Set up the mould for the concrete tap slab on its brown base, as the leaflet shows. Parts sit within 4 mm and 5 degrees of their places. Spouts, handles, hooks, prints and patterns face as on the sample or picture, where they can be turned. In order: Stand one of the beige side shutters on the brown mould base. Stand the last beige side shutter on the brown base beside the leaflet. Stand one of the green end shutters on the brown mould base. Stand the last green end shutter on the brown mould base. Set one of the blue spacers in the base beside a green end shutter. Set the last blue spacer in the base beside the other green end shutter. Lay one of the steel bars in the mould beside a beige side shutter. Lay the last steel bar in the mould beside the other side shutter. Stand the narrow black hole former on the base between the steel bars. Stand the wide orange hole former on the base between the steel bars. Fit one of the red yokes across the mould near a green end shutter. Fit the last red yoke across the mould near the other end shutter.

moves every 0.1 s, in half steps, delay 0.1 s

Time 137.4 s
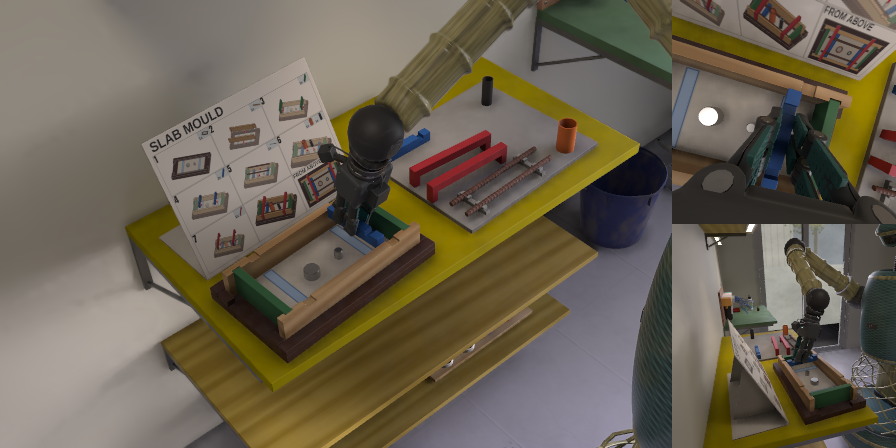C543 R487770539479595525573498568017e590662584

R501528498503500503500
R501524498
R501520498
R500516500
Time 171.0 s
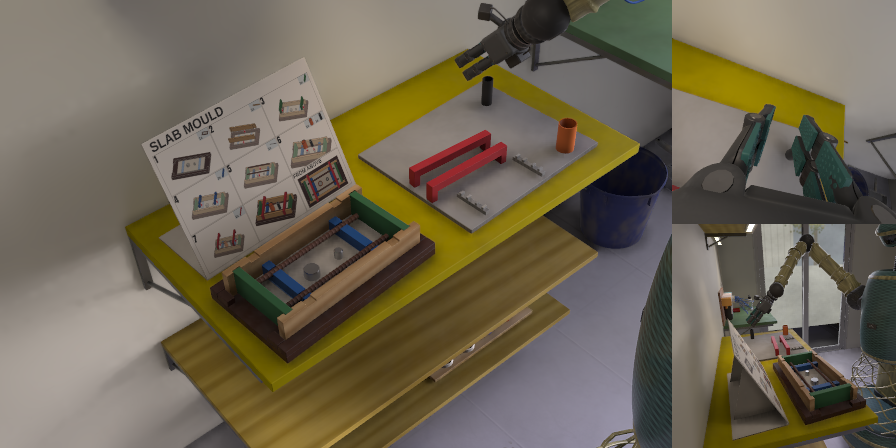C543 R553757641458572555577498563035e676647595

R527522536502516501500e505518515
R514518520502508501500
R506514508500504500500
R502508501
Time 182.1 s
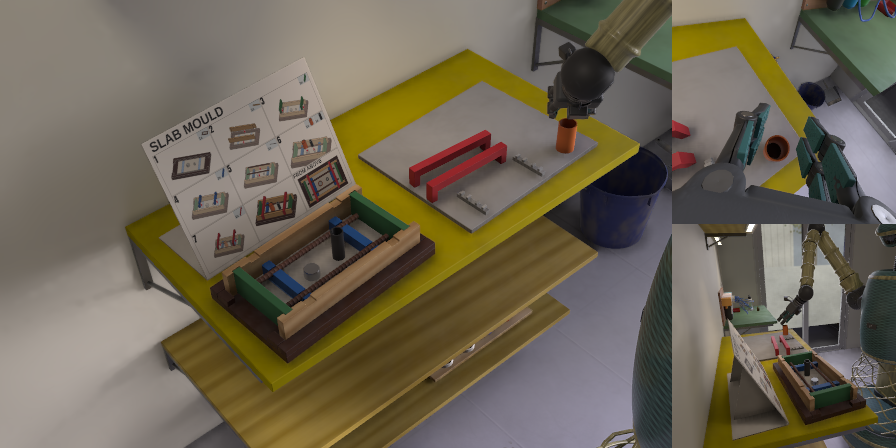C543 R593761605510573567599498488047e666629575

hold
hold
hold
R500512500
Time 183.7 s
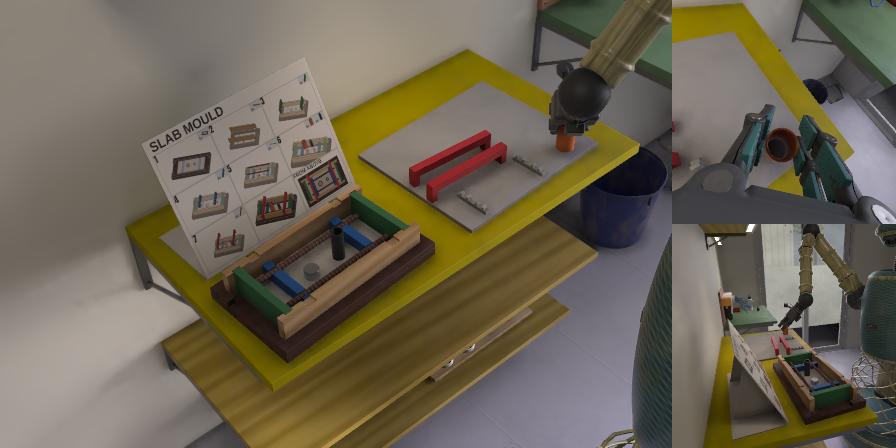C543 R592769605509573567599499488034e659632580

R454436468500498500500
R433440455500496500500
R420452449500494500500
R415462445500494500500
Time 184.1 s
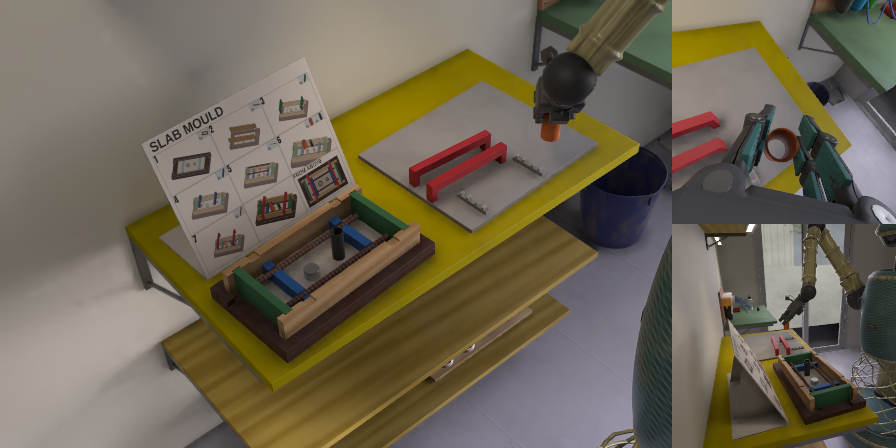C543 R578757596508573568599498490034e654625570

R412468442500492500500
R411474441500490500500
R410478443500488500500
R408480441499486502500
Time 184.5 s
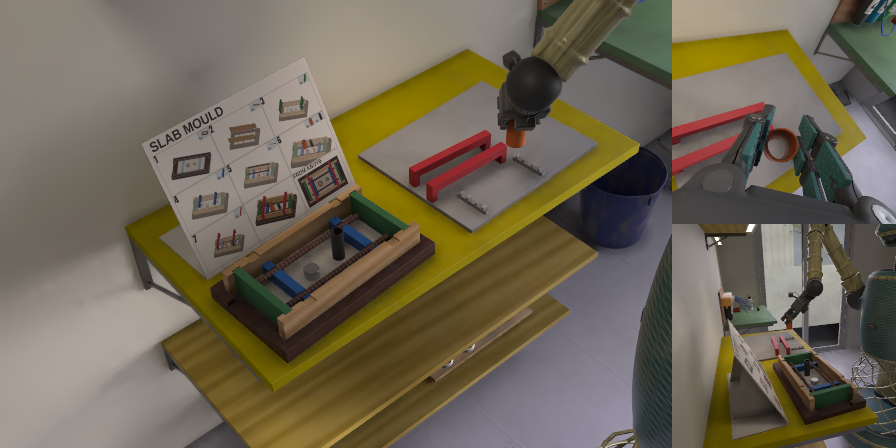C543 R559751583504573568600498497034e639622562

R409482440499484502500
R409484440499482502500
R408488441500482500500
R408488441500480500500
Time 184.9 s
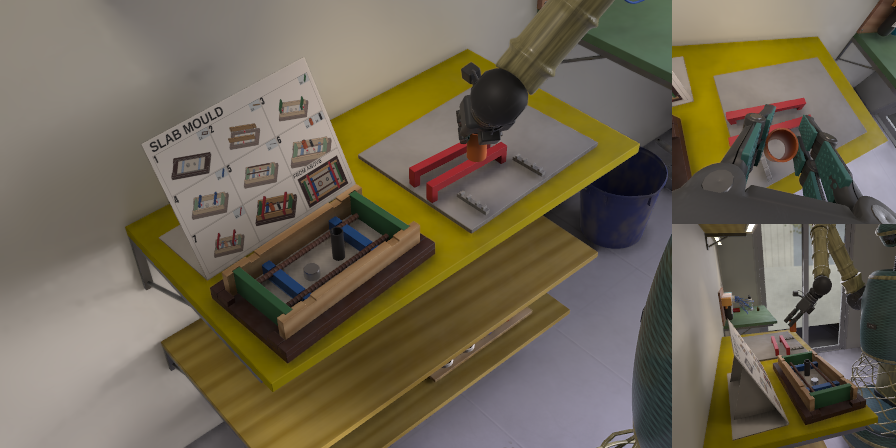C543 R539747570495573568600498509034e625621555

R408488441499478502500
R408490441500476503500
R408492441502474501500
R406492440500472500500
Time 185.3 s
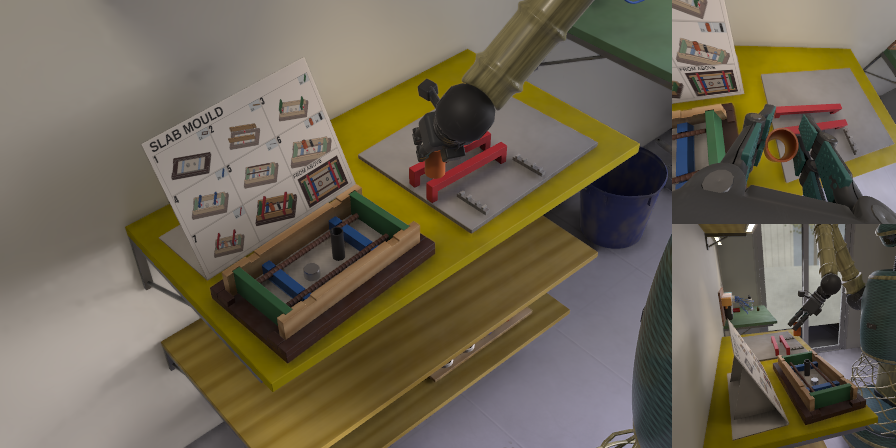C543 R519745556484573566596498526034e613623550

R406492440499470502500
R408496441499470502500
R408498441499468502500
R406500440502466501500
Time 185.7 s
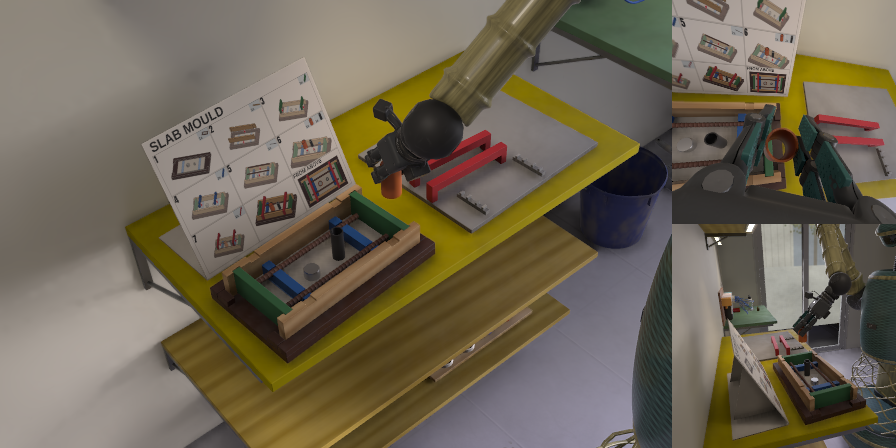C543 R498744543470574560588498547034e602627547

R408504438502464501500
R408512441499462502500
R410518443499462502500
R419528450499464502500
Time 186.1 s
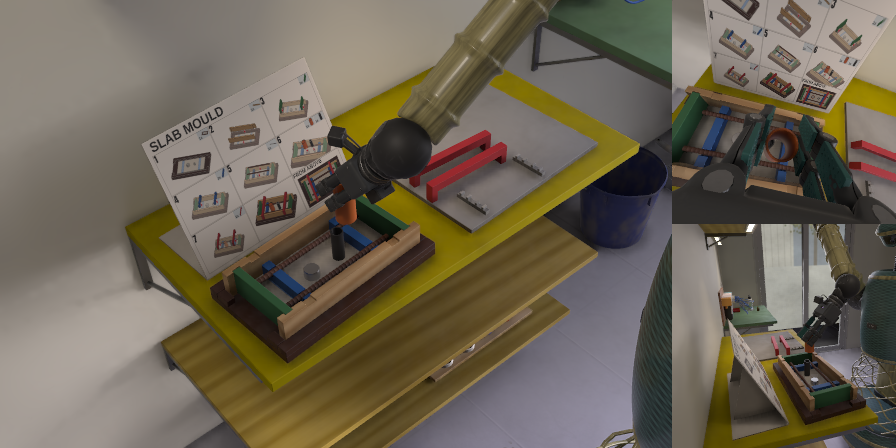C543 R478747529455575550572497569034e591633546

R430536455500468503500
R452544469500478503500
R475546483500488500500
R490536494500494500500
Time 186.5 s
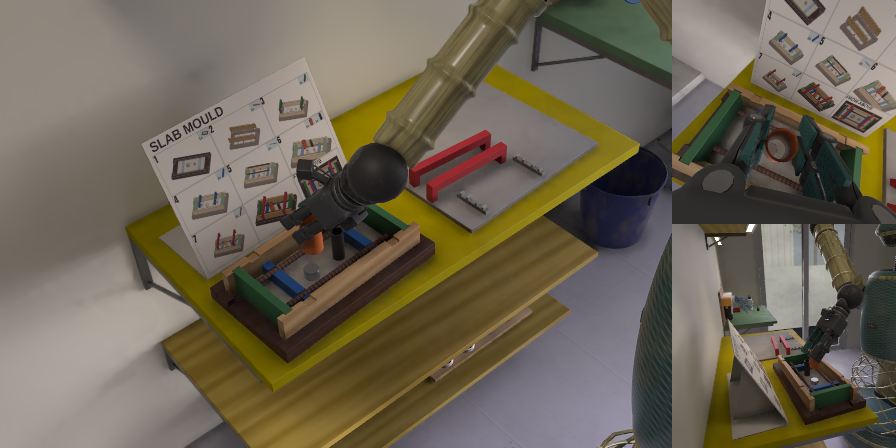C543 R467756522448575541560498580034e581640546

R497522500
hold
R500504500
R500500500
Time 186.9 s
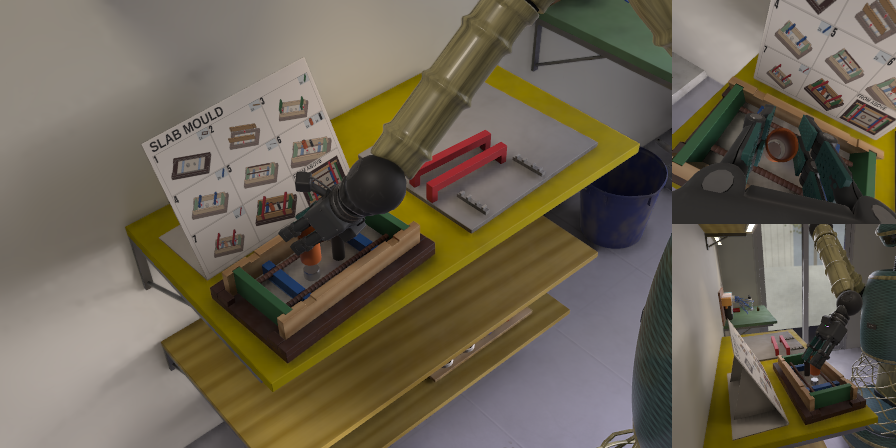C543 R467759522447574541559498581034e580641546

hold
hold
R500500500
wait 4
R500518500
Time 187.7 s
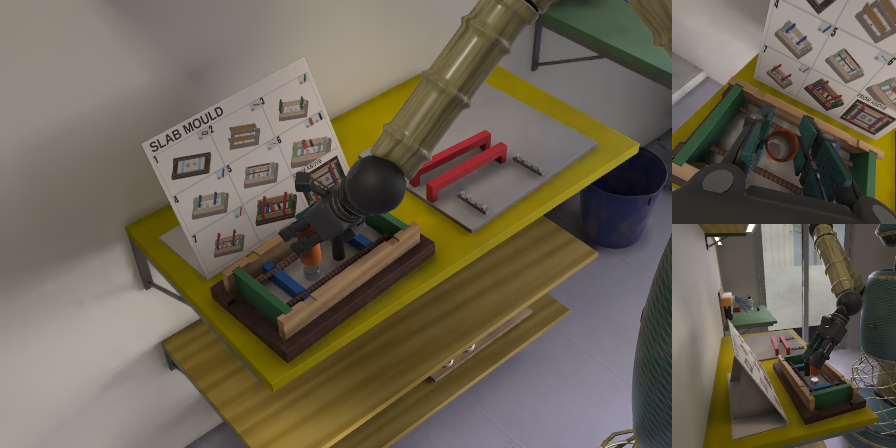C543 R467759522447574541559498581034e580641546

R499534502
R497530500
R500518500500498500500
R501514498
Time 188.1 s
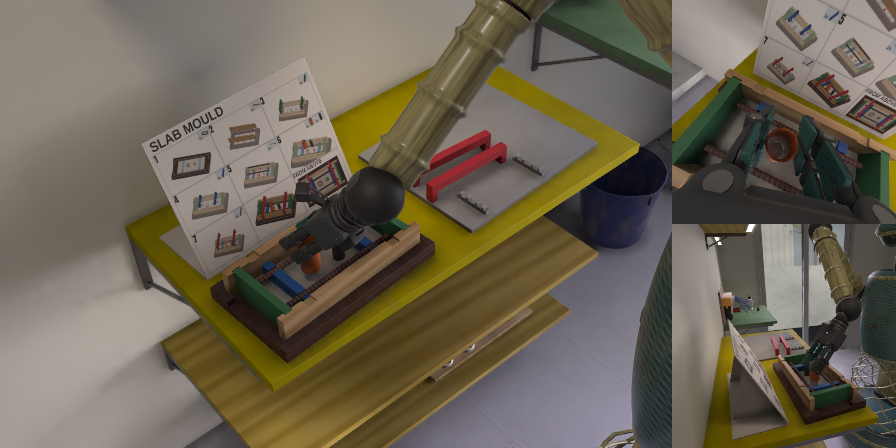C543 R466765522447574541559498581034e577644546

R500516500
R500516500
R501514498
R500512500
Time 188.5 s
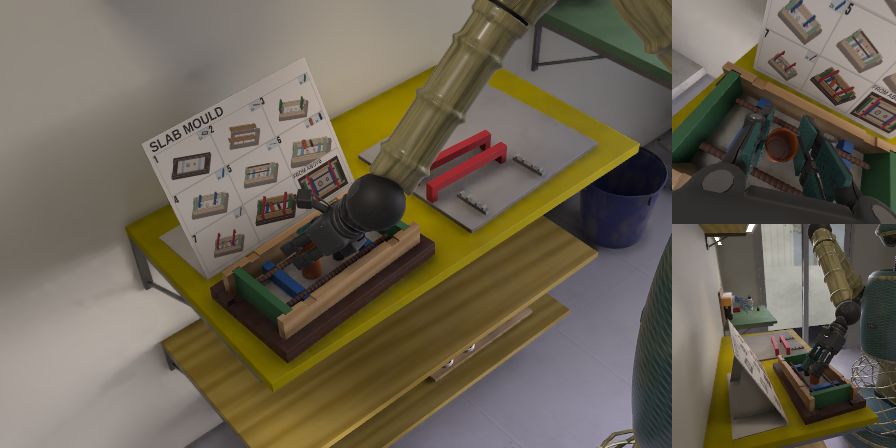C543 R467768522447574540558498581034e575646546

R500510500
hold
hold
hold
R500502500500500500510
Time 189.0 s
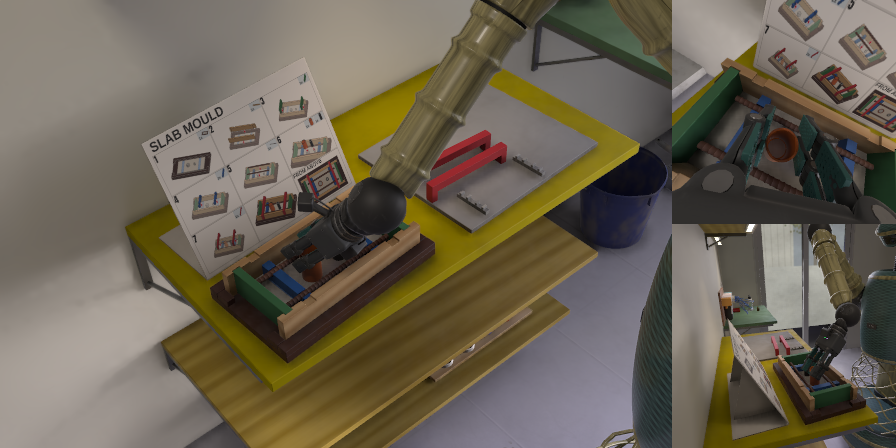C543 R467769522446574540558498581034e574646547

hold
hold
hold
hold
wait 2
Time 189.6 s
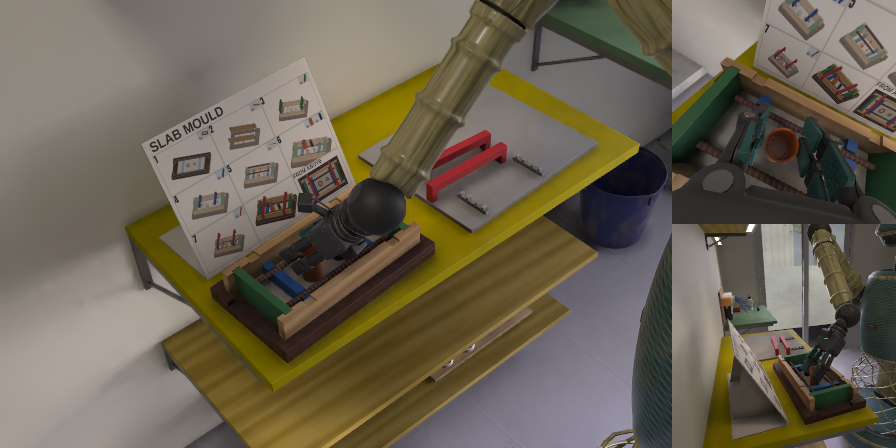C543 R466770522446574540558498581044e574647547

hold
R500486500
R500468500
R501446498
R503434500
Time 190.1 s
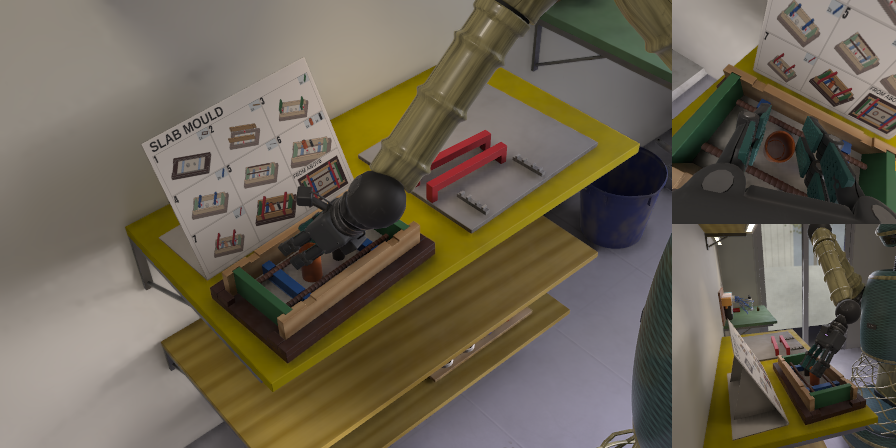C543 R467763522446574540558498581044e578643547

R508440507502496501500e540468503
R518452516502490504500
R536470531503482505500
R554482547505474507500
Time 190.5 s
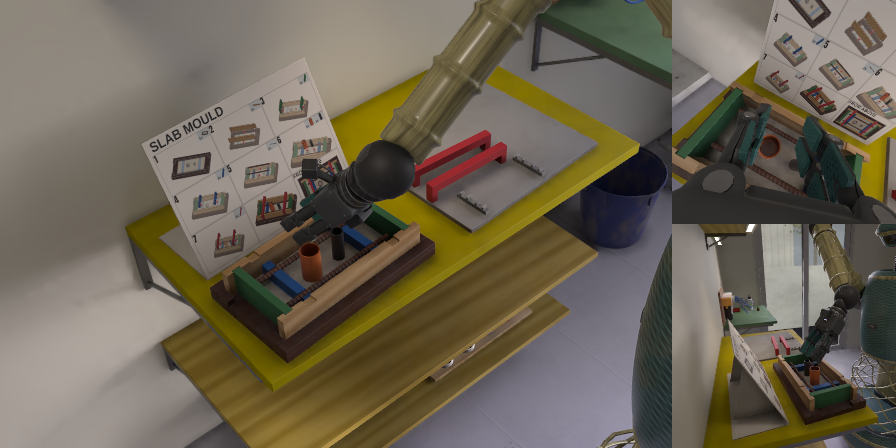C543 R471752526442572537552498585044e589637551

R566496555503468508500
R572504557503464508485
R574510559502464504500
R574514559502464501500
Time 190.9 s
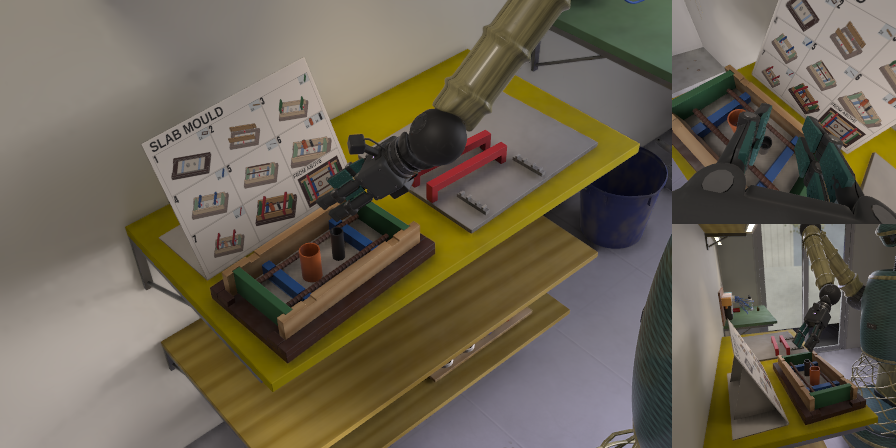C543 R486753538430568522528498596028e609638572

R574516559500464500500e604524588
R572518560498464499500e605518568
R572518560500464497500
R574520559501466493500
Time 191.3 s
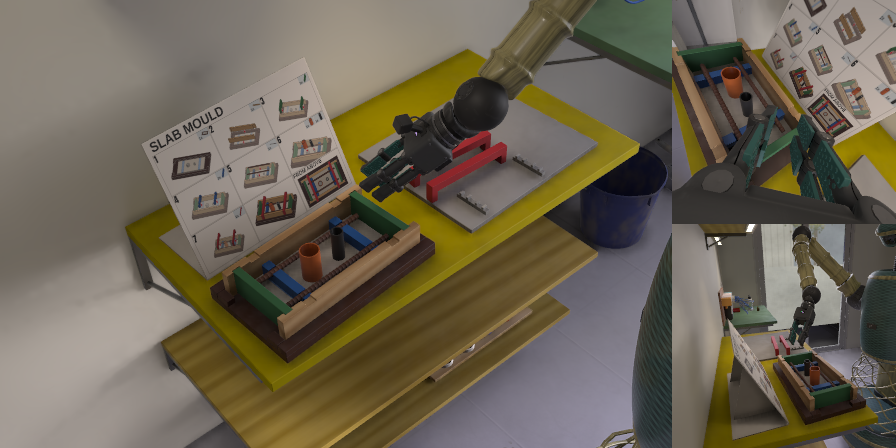C543 R502756552427569501500498600029e632643589

R571520556501466490500
R570520553502466489500
R569520555503466484500
R568520556504468483500
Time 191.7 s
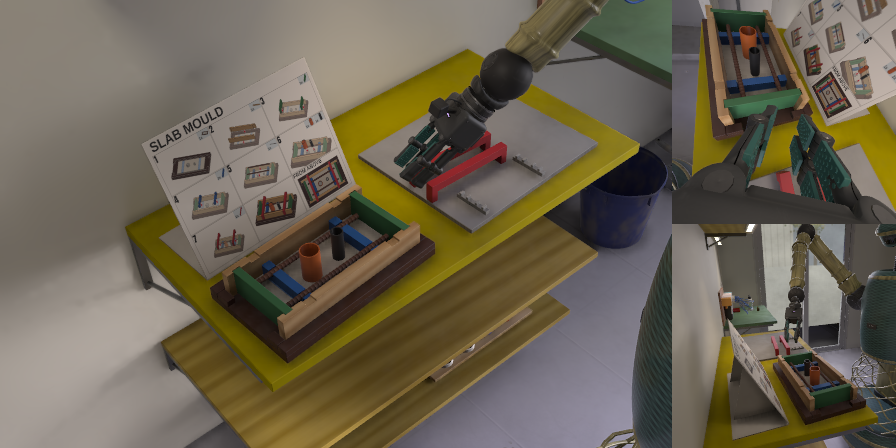C543 R519761564435574483474499596029e641633579

R565520554507468482500
R565522554509470481500
R559518551509474481500e467476456
R548516542509476484500e469486468
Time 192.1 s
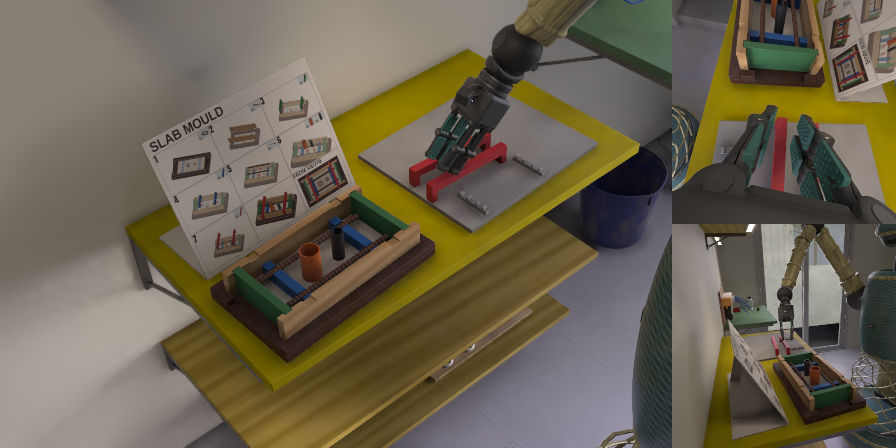C543 R533765576450582474452499588029e636626568

R538514536509480487500e468490472
R529512528508486488500
R517506517505492491500
R508504509504496495500
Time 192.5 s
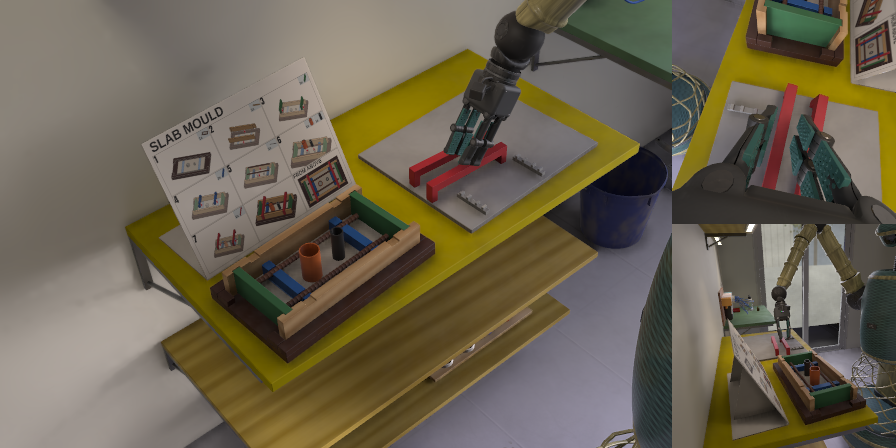C543 R540768582459587472442499582029e632624564

R503502505503498497500
hold
hold
hold
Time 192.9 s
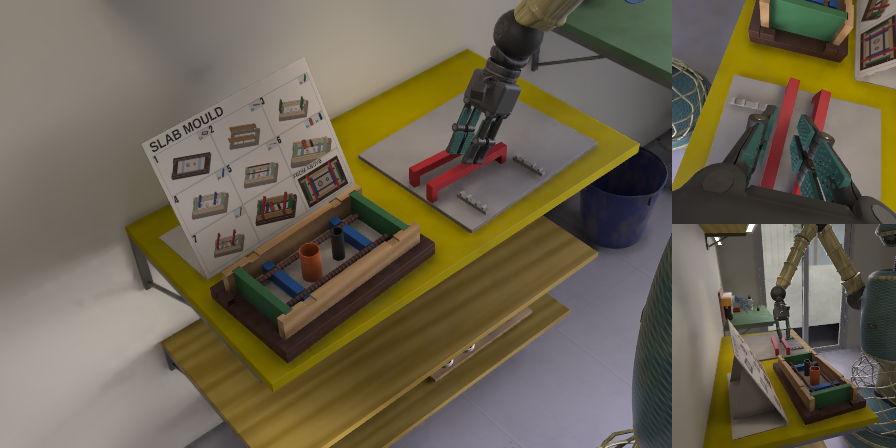C543 R540768582461588472441499581029e631624563

R500512500
R498524499
R498532499
R499532502
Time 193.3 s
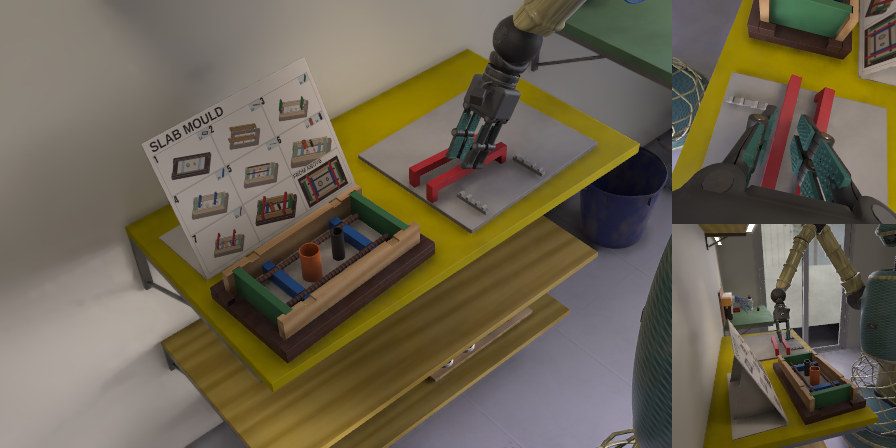C543 R540773582461588472441499581029e629626567

R500528500
R500522500500500500471
R498514499
R498506499
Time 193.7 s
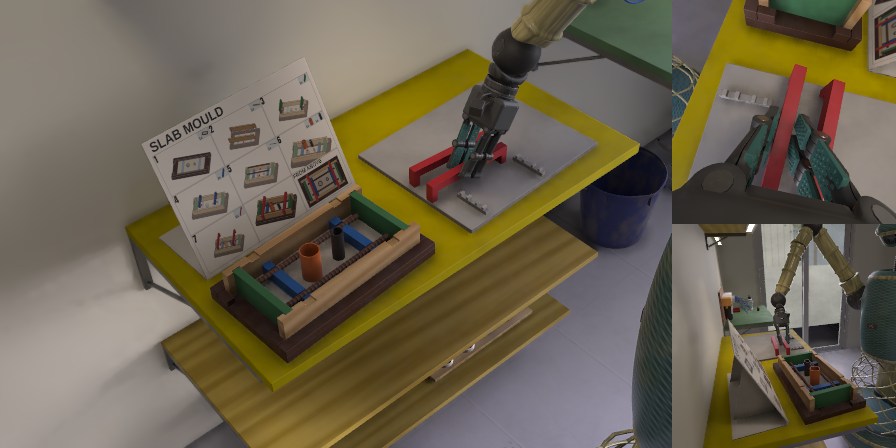C543 R540777582461588472441499581017e628629570

hold
hold
R500490497
R500470497
R494440495499504502500
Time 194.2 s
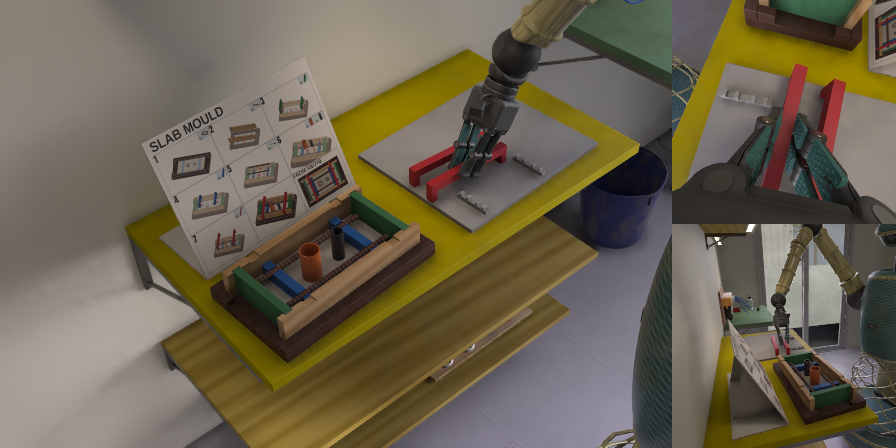C543 R540776582461588472441499581016e628628568

R488418490499510504500
R479414482496516507500
R469422475495524509500
R461442472494530510500
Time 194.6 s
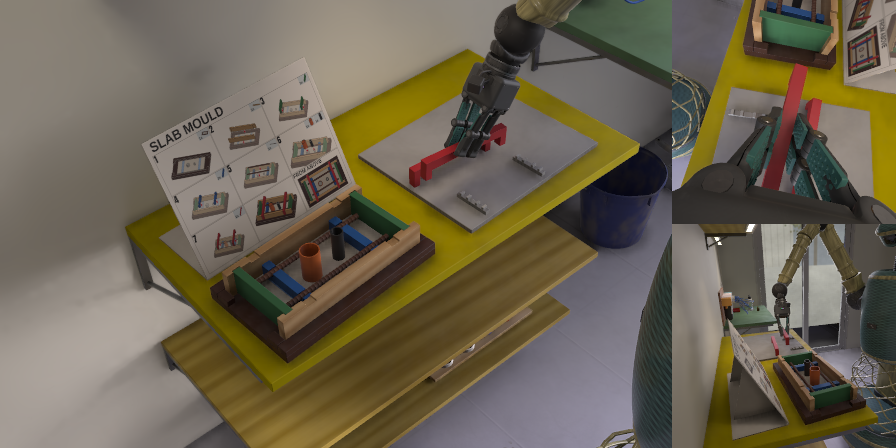C543 R537759579455586475450499586016e635619556

R458460466495534512500
R455474466495536512500
R455482466496536510500
R455490466498536509500
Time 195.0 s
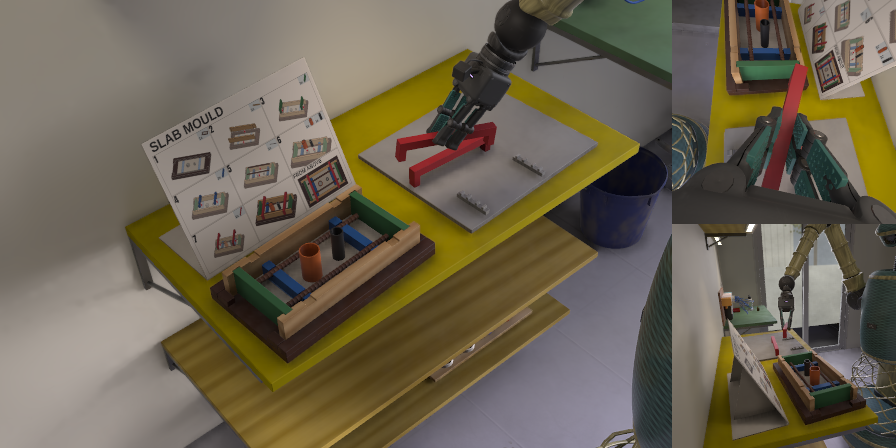C543 R527751572443581486474499597016e638617552

R455496463499536507500
R455500463500536503500
R454504465500538503500
R455506463502538501500
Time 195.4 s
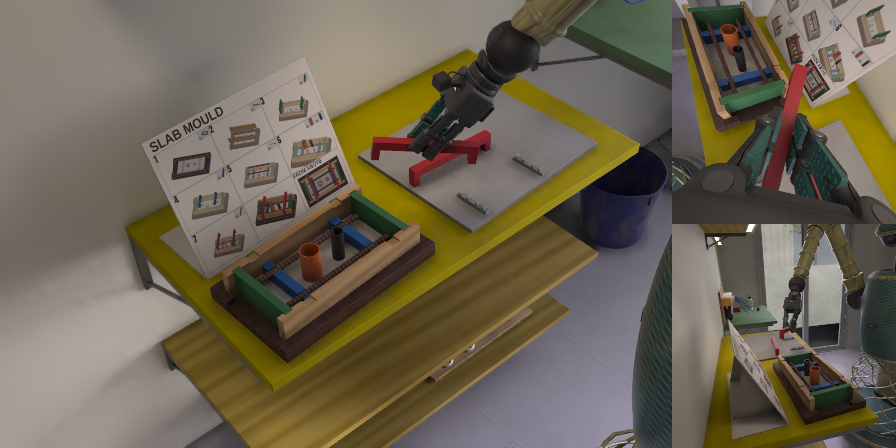C543 R517750565438579502502499600016e633617550

R458508466498536499500
R455508463498536496500
R455508463500536494500e416490387
R461506469500532494500e431496400
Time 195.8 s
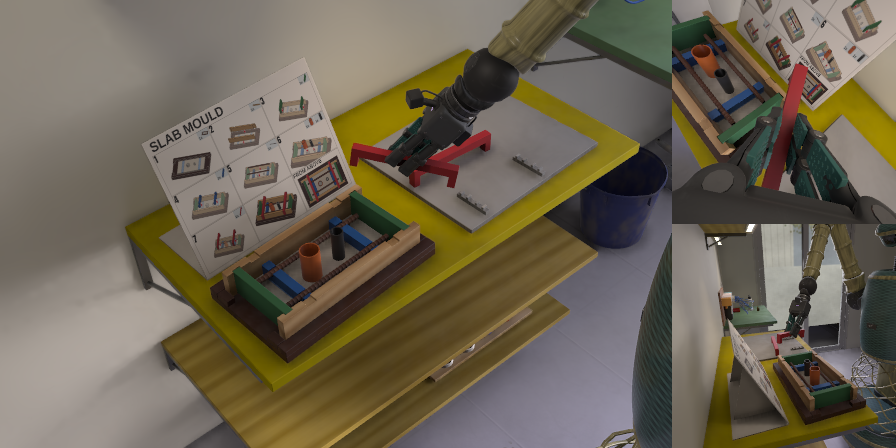C543 R508752557443580520530499595016e617615532

R470504477498526496500e454504447
R470504479498524496500e470512495
R466506475495528493500e469518521
R461508469492532491500e462522523
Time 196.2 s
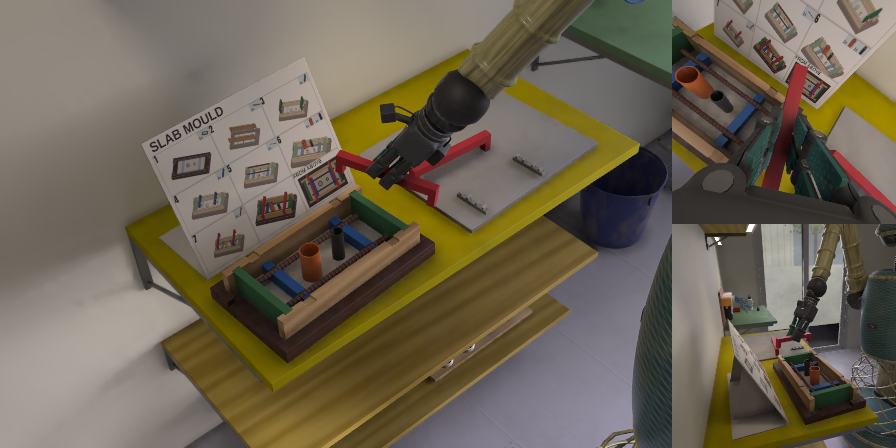C543 R501754552452582530550498587016e608618527

R464508469492530491500e457524519
R468506472492528491500e461524514
R473504479492522493500e467520511
R480504483494516495500e474516509
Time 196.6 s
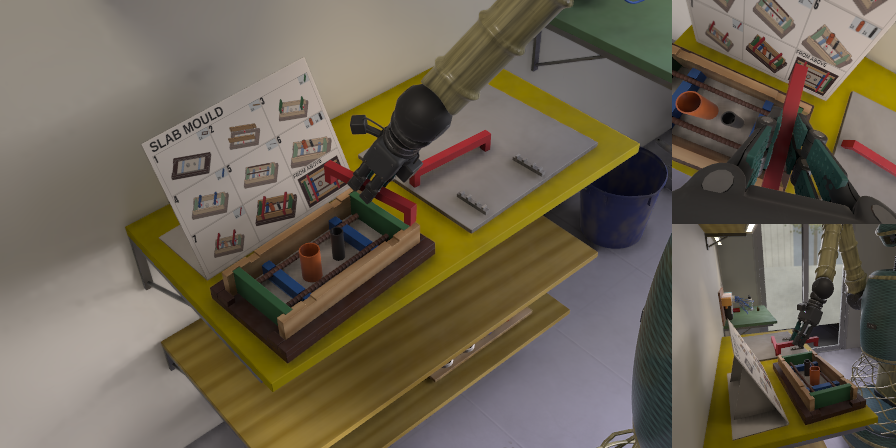C543 R493756545466587535568498573016e600622531

R488502490495512496500e482512506
R492502493497508497500e489508504
Re495504503
hold
